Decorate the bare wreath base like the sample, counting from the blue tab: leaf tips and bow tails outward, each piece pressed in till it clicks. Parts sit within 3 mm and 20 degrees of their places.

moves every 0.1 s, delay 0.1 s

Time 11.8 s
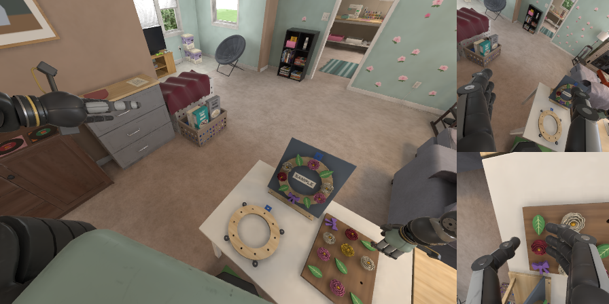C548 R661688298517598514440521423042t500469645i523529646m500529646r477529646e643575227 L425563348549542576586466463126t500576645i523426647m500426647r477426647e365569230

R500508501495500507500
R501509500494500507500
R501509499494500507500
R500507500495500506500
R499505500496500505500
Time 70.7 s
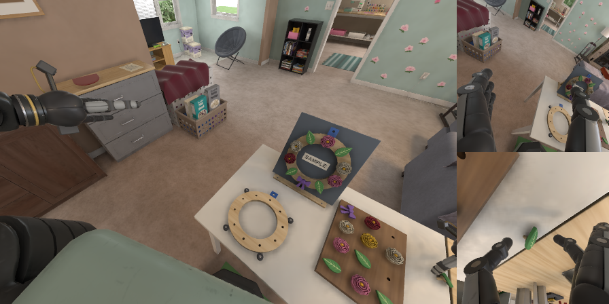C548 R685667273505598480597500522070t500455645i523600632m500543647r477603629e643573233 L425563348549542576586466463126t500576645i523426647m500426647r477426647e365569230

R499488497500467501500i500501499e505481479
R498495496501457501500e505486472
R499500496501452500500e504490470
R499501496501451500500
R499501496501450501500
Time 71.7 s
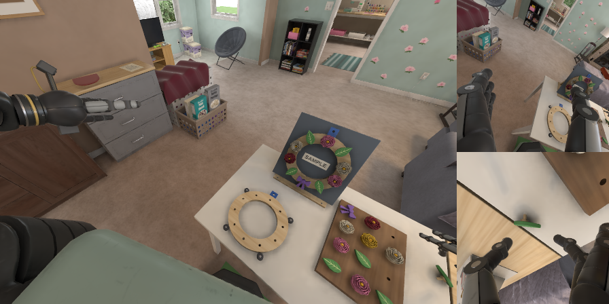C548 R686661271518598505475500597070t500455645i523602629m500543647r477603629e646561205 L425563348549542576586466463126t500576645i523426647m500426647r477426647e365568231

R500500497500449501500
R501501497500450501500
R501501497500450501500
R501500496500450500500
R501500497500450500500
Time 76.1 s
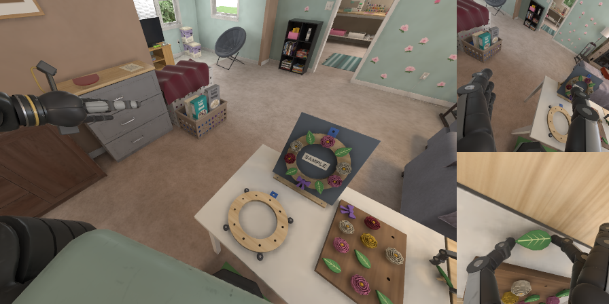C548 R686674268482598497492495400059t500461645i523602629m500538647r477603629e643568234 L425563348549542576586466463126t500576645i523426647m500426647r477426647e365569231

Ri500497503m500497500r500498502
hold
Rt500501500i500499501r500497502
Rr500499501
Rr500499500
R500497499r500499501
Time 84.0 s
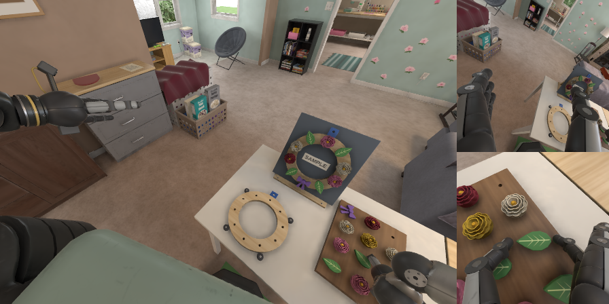C548 R635671267563574524537498407067t500457645i523599632m500542647r477602629e644577218 L425563348549542576586466463126t500576645i523426647m500426647r477426647e365569231

Re499506484
Re498505485
Re498504486
Re498503486
Re498504486
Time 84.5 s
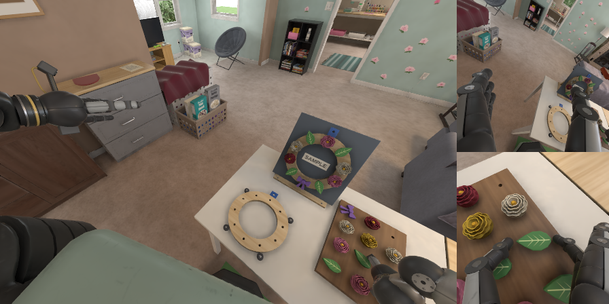C548 R635671267563574524537498407067t500457645i523599632m500542647r477602629e643580210 L425563348549542576586466463126t500576645i523426647m500426647r477426647e365569231

Re498503486
Re498502487
Re498502487
Re498502487
R500501499e498501488
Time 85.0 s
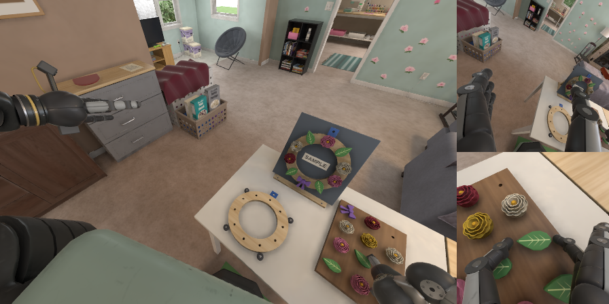C548 R635671267563574524537498407067t500457645i523599632m500542647r477602629e642583203 L425563348549542576586466463126t500576645i523426647m500426647r477426647e365568231

Re498500488
Re498499488
Re498499489
Re498499489
Re498498489
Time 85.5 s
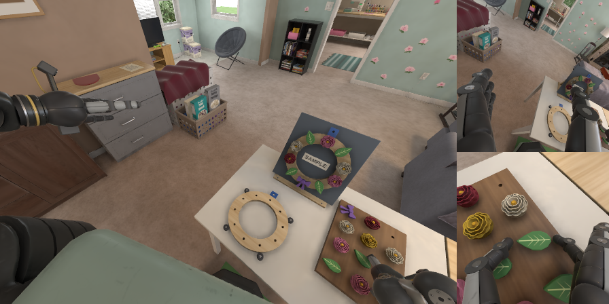C548 R635671267563574524537498407067t500457645i523599632m500542647r477602629e640584197 L425563348549542576586466463126t500576645i523426647m500426647r477426647e365569231

Re498497489
Re498497490
Re498498491
R498499501500499501500e496505489
R498493501e491515485
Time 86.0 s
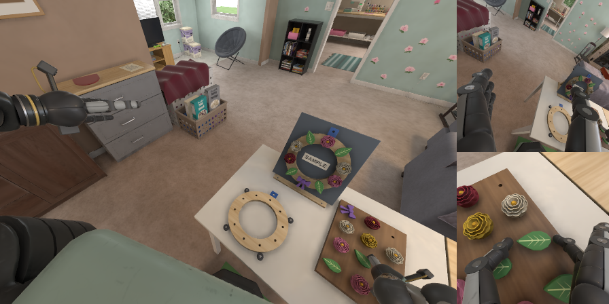C548 R635671267563574524537498407067t500457645i523599632m500542647r477602629e639583192 L425563348549542576586466463126t500576645i523426647m500426647r477426647e365569231

R499487500e481529478
R500484500501500499500e466545471
R501482499e449559466
R502482498e435563468
R502480498e425561476
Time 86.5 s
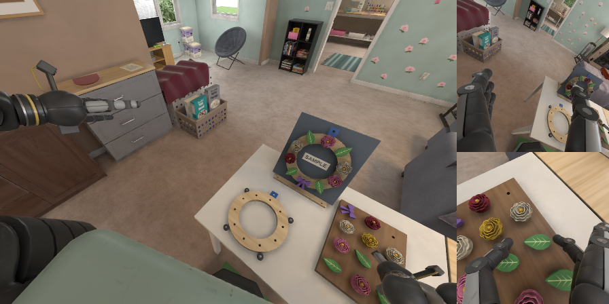C548 R634662268562575525538499408067t500457645i523599632m500542647r477602629e625602180 L425563348549542576586466463126t500576645i523426647m500426647r477426647e365569231

R501479499e420557488
R501480500e427548502
R501483501e439538514
R500489501e458525515
R500496501
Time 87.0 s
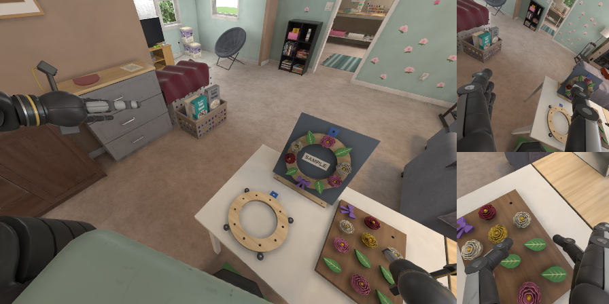C548 R635652267562575524538499407067t500457645i523599632m500542647r477602629e587629175 L425563348549542576586466463126t500576645i523426647m500426647r477426647e365569231

hold
hold
hold
hold
hold
R500503500
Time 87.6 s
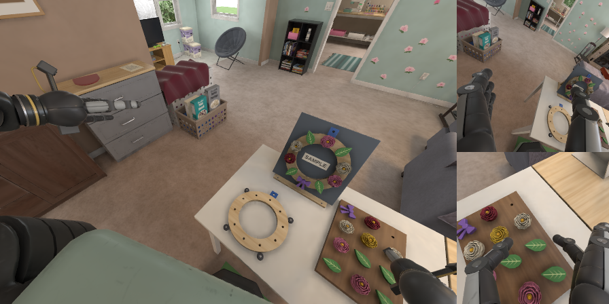C548 R635651267562574524538499407067t500457645i523599632m500542647r477602629e583631177 L425563348549542576586466463126t500576645i523426647m500426647r477426647e365569231

hold
R500503500
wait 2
Ri500502498
Rt500495501i500499501m500505501r500496503
Rt500486503i500490507m500515502r500487510
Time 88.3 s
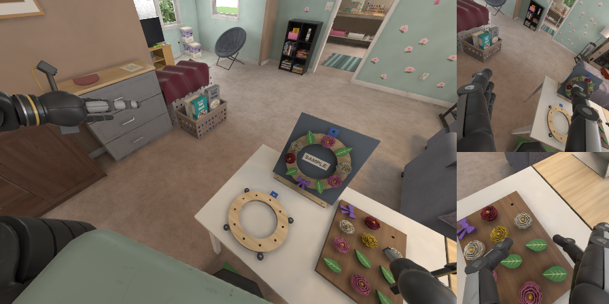C548 R635651268562574524538499407068t500457645i523599632m500542647r477602629e584631177 L425563348549542576586466463126t500576645i523426647m500426647r477426647e365569231

Rt500477502i500481511m500523501r500478514
Rt500475499i500482510m500523499r500476514
Rt500482498i500484507m500516498
Rt500488498i500491504m500511498
Rt500492498
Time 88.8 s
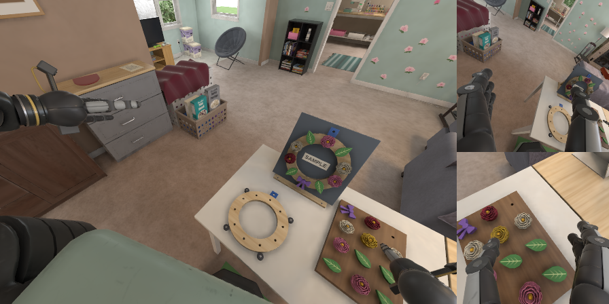C548 R635651268562574524538499407122t500430647i523577645m500570648r477576645e584631177 L425563348549542576586466463126t500576645i523426647m500426647r477426647e365569231

hold
Rt500500499i500497501m500498500r500497501
R500501499t500505499i500494500m500494500r500494500
R500499499t500508500i500491500m500491500r500491500
Rt500510500i500489500m500490500r500490500
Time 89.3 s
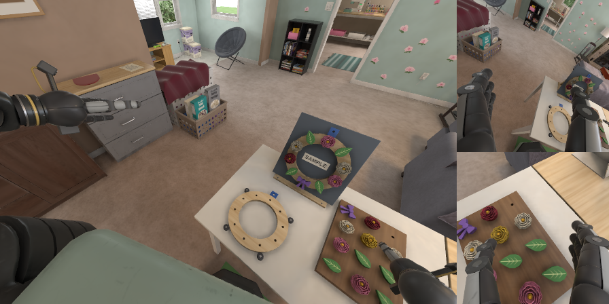C548 R635650267562574524538499407123t500429645i523570647m500570647r477570647e583631177 L425563348549542576586466463126t500576645i523426647m500426647r477426647e365569231

Rt500510500i500489500m500490500r500489500
Rt500508500i500489500m500490500r500489500
Rt500507500i500489500m500489500r500489500
Rt500506500i500489500m500489500r500489500
Rt500506500i500489500m500489500r500489500
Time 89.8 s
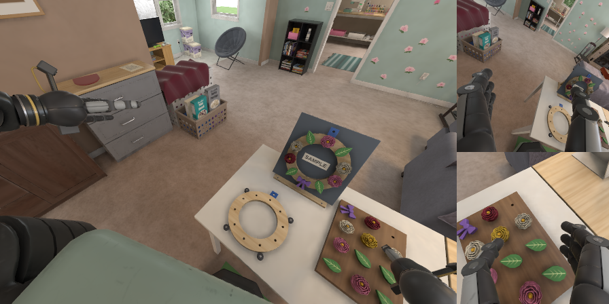C548 R635650267562574524538499407095t500441646i523553647m500554647r477554647e581632178 L425563348549542576586466463126t500576645i523426647m500426647r477426647e365569231

Rt500507500i500489500m500489500r500488500
R500500499t500508499i500488500m500489500r500488500e495501503 L500499499
R500496499t500509499i500488500m500489500r500488500e495497503 L501495499e500493501
R501490500t500510500i500488500m500489500r500488500e496490502 L501488499e499487501
R501484500t500510500i500495500m500495500r500495500e494485502 L501482499e499481502
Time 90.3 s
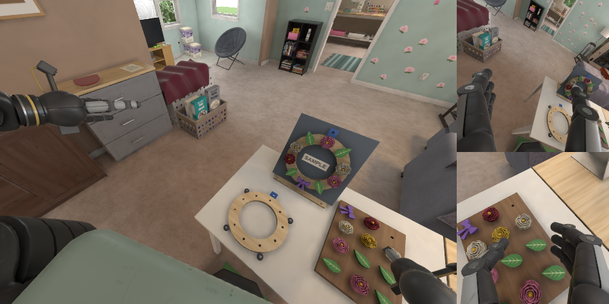C548 R635650267562574524538499407069t500450645i523536647m500537647r477537647e581633178 L425563348549542576586466463126t500576645i523426647m500426647r477426647e365569231

R500478499t500510500i500495500m500495500r500495500e486486507 L500477500e499477503
R500475499t500510500m500496500r500497500e481487510 L500475500e499475503
R500477499t500511500e486485508 L500476499e499476502
R501479499t500504499i500497499m500496499r500497499e496480502 L501478499e499477501
R501481500t500512497i500493498m500492498r500492498e501478499 L501480499e500478501
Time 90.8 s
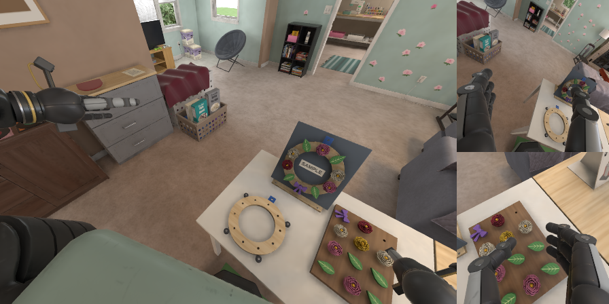C548 R635648267562574524537499407049t500464645i523530647m500531647r477530647e576636181 L425561348549542576586466463126t500576645i523426647m500426647r477426647e365569232

R501482500t500520494i500489497m500488497r500488497e499480500 L501480499e500478501
R500482499t500502501i500502501m500502501r500502501e497481502 L501480499e500479501
R500480499t500497502m500505501e495481504 L501479499e499478501
R500479500e496480503 L500479499e500477501
R500480500m500503500e496480502 L500479499e500477501
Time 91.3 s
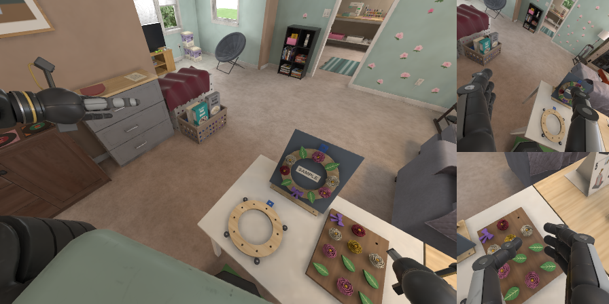C548 R635648267562574524537499407038t500472644i523528647m500527646r477528647e576636181 L425561348549542576586466463126t500576645i523426647m500426647r477426647e365569232

R500481499i500501500r500501500e498479500 L501479499e500477501
R501482499e500479500 L501480499e500478501
R501485499e508475496 L501483499e500479500
R501490499e514475493 L501489500e501483499
R501497499e507488496 L501496499
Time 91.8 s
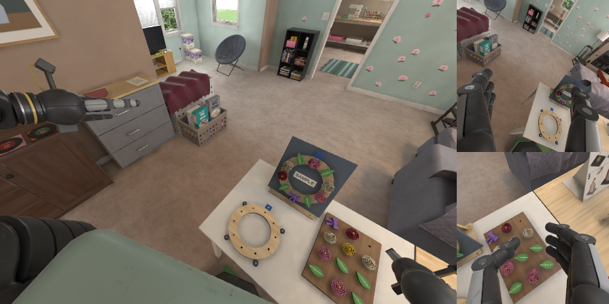C548 R635649267563574524537499407042t500470645i523529647m500529646r477529647e579635179 L425562348549542576586466463126t500576645i523426647m500426647r477426647e365569231

Re497500501
hold
R499502500
L500500500
hold
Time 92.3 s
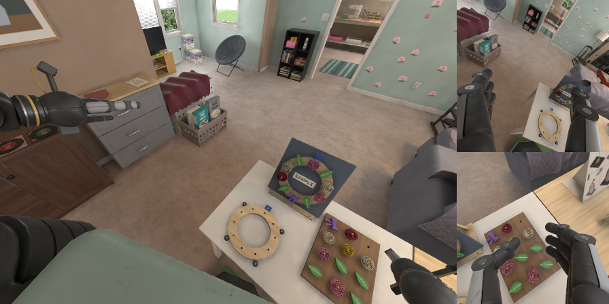C548 R635650267562574524538499407042t500470645i523529647m500529646r477529647e582632178 L425563348549542576586466463126t500576645i523426647m500426647r477426647e365569231

B507499493
B518498482
B525497476
B521498480
hold
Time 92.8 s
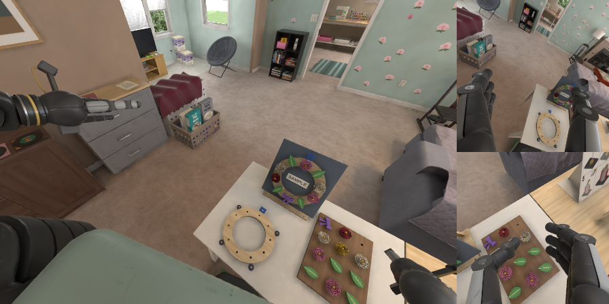C548 R635650268562574524538499407042t500470645i523529647m500529646r477529647e582632178 L425563348549542577586466463126t500576645i523426647m500426647r477426647e365569230

hold
hold
hold
hold
hold
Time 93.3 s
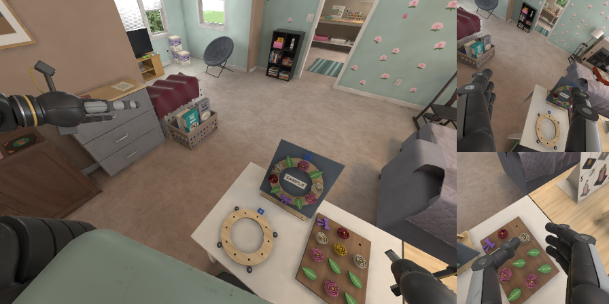C547 R635650268562574525538499407042t500470645i523529647m500529646r477529647e582632179 L425562348549541577586466463126t500576645i523426647m500426647r477426647e366569232

hold
hold
hold
hold
hold
